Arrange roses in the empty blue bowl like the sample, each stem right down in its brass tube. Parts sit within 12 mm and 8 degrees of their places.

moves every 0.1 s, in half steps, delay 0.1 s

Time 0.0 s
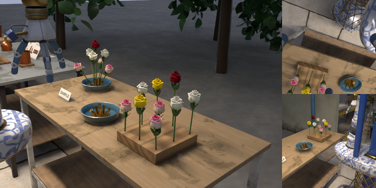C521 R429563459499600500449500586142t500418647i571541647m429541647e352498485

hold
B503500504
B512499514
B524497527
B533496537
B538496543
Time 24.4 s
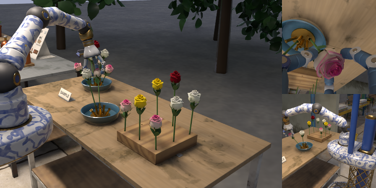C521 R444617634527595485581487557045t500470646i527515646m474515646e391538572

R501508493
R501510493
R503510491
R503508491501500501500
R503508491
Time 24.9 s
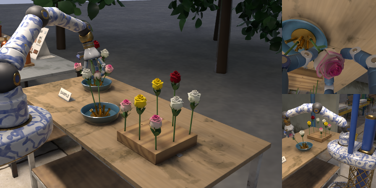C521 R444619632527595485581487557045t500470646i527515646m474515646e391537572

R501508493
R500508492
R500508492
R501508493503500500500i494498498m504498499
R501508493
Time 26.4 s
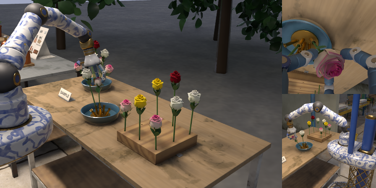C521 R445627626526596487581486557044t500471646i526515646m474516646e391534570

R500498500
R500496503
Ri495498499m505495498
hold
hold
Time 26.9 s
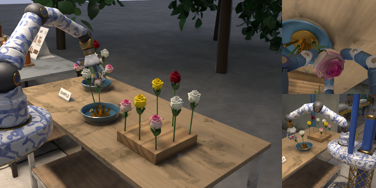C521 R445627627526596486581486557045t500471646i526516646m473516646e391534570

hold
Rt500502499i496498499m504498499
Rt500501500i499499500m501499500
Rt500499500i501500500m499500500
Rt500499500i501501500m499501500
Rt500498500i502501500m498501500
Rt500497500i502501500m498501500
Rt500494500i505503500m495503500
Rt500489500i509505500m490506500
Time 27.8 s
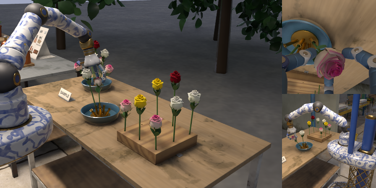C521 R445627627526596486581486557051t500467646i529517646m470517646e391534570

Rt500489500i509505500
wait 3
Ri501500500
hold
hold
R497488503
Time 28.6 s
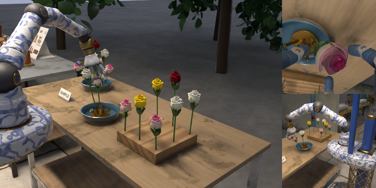C521 R445627627526596486581486557073t500455646i538522646m461522646e391534570

R494474506
R493450510
R496432510500502500500
R517426494504506501500
R542432473507510501500
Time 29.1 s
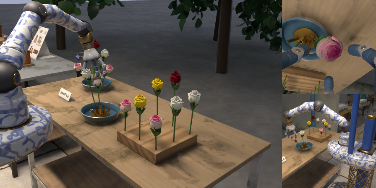C521 R444617629526596486581486557074t500455646i538522646m461522646e390532568

R567442453510512501500
R579452443511514503500
R586462435511514503500
R587470431511514503500
R581478426510514501500
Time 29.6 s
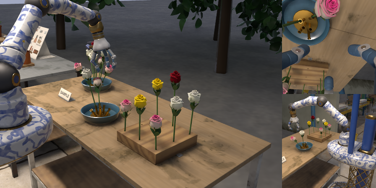C521 R461603617523597492587483546074t500455646i538522646m461522646e397523559

R580482421510514501500
R578486417510514501500
R577490413510512501500
R571494410508510500500
R568498410508510500500
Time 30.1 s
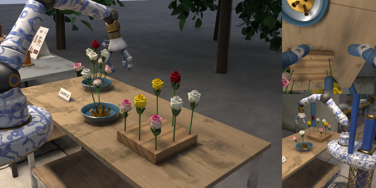C521 R482599597521598499592481533074t500455646i538522646m461522646e406517548

R567502409507510501500
R567502406507510501500
R563504405507510501500
R561502404507510501500
R561500404507512501500
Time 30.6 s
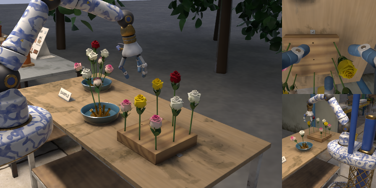C521 R499599572520598505595480523074t500455646i538522646m461522646e415514538

R560498402508512500500
R557496402508512500500
R555492401510514501500e534508467
R553488401511514503500
R551484400513514501500
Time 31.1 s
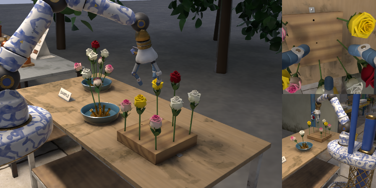C521 R514599547519598510597480511074t500455646i538522646m461522646e424516528

R550480398513516501500
R547480398513518501500
R547482404513516501500
R544486413511514500500
R532492437507510501500
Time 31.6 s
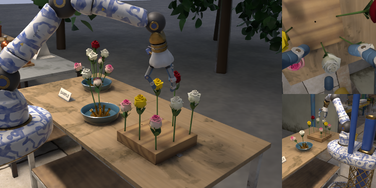C521 R527594521520596519598481494074t500455646i538522646m461522646e434520516

R522498460504506501500
R511502483
hold
hold
hold
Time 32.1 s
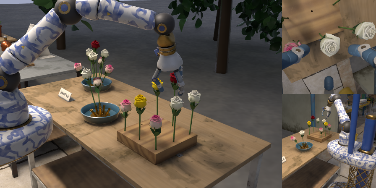C521 R533593511520596522598482489074t500455646i538522646m461522646e440524510

R503510503499502499500
R506522506
R507540510
R512554514501500499500
R512558514
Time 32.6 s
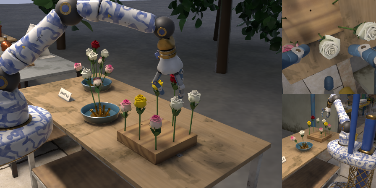C521 R534598512521596521598482488074t500455646i538522646m461522646e441525511

R510552512t500503500i498499500m502499500
R509538508500502500500t500505500i496498500m504498500
R506526506t500501500i499500500m501500500
R503512503t500503500i495497500m505497500
Ri498499500m501499500
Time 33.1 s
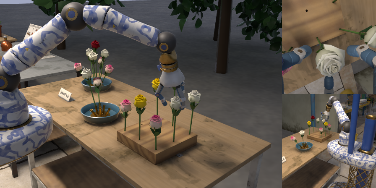C521 R536610515521595521597481487068t500458646i536521646m463521646e444529513

Rt500503500i497498500m503498500
Rt500505499i495497499m505497499
Rt500504500i496497500m504498500
Rt500504500i496498500m503498500
Rt500504501i497498501m503498501
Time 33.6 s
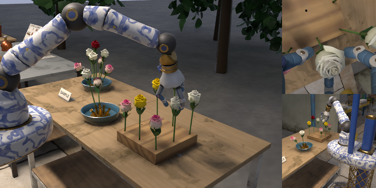C521 R536610515521595521597481487056t500464646i531518646m469518646e444529513

Rt500504501i496498501m503498501
Rt500504500i496498500m504498500
Rt500505500i500500499m504498500
R500500500t500503500m501500500
Rt500503499i494496498m504498499
Rt500505498i490494498m506496498
hold
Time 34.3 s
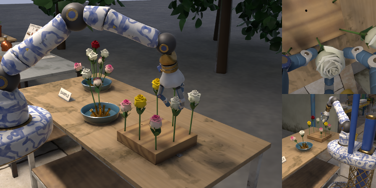C521 R536610515521595521597481487048t500469647i529517646m472517647e444529513

Ri492496498m507496498
hold
hold
R500486500
R499470499
R499444499
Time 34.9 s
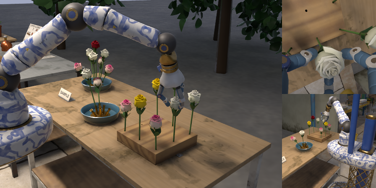C521 R536610515521595521597481487046t500469647i526516646m472516646e444529513

R497428500
R489430512500498500500
R475446529499496501500
R458464553497494503500
R445476575497492503500i495497499
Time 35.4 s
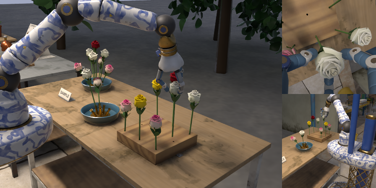C521 R534594518521596521598481488045t500470647i526515646m473516646e440524513

R437486584499490504500e452466539
R434492587497490506500
R436496588497490506500
R436498588497490506500
R436498588496488507500
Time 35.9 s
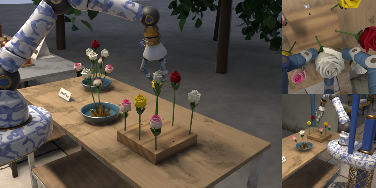C521 R518591539516597520599484497045t500470646i526515647m473516646e427516522

R437496589494486506500
R442494591496484507500
R442494591495482509500
R440494589495482509500
R437496589495484509500
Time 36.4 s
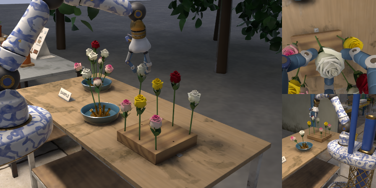C521 R502590562509598517599490510045t500470646i525515647m473516646e419513529

R436496588496486507500
R434500587497488506500
R433502585497488506500m505495498
R432500584496490504500
R432502584497492503500
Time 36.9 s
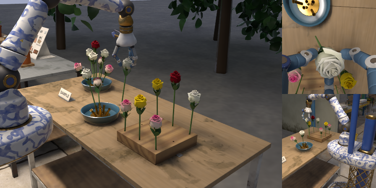C521 R485589585501599514597496523045t500470646i525515647m473515646e414513536

R432504584499492504500
R436506577499492504500
R444510568499492504500
R457514548
R474514528i496496499
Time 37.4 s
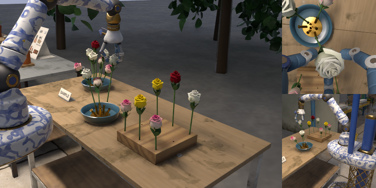C521 R467591606497599511595499530044t500470646i525515647m473515646e409516544

R488510510
hold
hold
hold
hold
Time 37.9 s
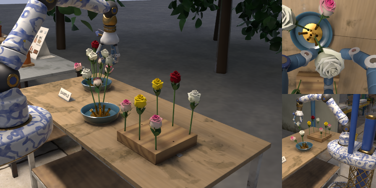C521 R464593609496599511595500531044t500470646i525515647m473514646e408516546

hold
R503502503
R504506504
R504510504
R503510506
R502508504
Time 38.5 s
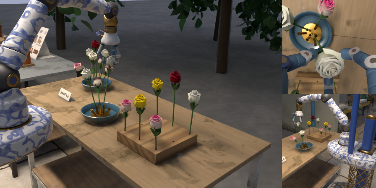C521 R464594610496599511595500531044t500470646i525515647m473514646e409517547

R501508501
R500508500
R499510499
R497510497
R497510497
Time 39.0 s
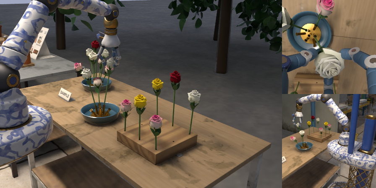C521 R465597611496599511595500531044t500470646i525515647m473514646e409518547

R497510497501498499500e492500503
R497510497
R496510496501500499500
R496510496
R496510496501500499500
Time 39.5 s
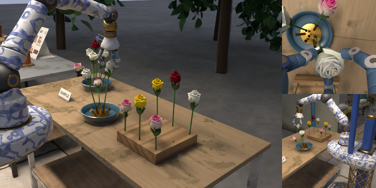C521 R464600610497599512595499531044t500470646i525514647m473514646e408517547

R496510496501500499500
R497508494
R496510493501500499500t500505498i497497498m506497498
R496510496
R496510496501500499500
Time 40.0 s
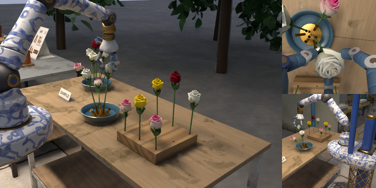C521 R463602609498599513595497531044t500470646i525514647m473514646e407516546

R497510497
R497510497
R499510499
R499510499
R499512499
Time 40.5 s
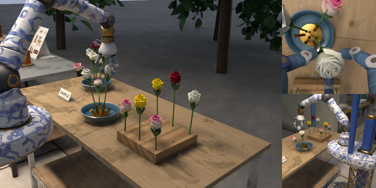C521 R462605608499599514595497531044t500470646i526514646m474515646e406516546

R499510499
R499510499
R499510499
R499512499
R499512499
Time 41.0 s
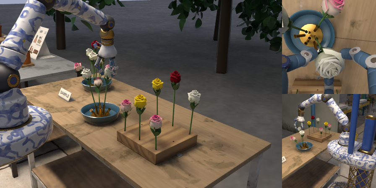C521 R462608608499599514595497531044t500470646i526514646m474515646e406516546

R500498500i496498499m504495498
hold
hold
hold
hold
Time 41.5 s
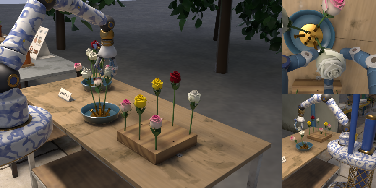C521 R462608608499599514595497531043t500471645i526514646m474514646e406516546

hold
Rt500503500i496498499m504498499
Rt500501500i499499500m501499500
Rt500499500i501500500m499500500
Ri501501500m499501500
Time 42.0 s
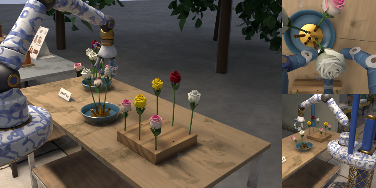C521 R462608608499599514595497531044t500471646i527515647m474514646e406516546

Rt500498500i502501500m498501500
Rt500497500i502501500m498501500
Rt500493500i506503500m495503500
Rt500488501i510506500m490507501
hold
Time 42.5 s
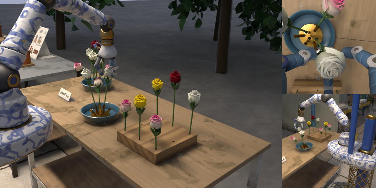C521 R462608608499599514595497531052t500466646i530517647m470516646e406516546

Rt500493500
Rt500497500m497502500
Ri501501500
hold
hold
R501488499
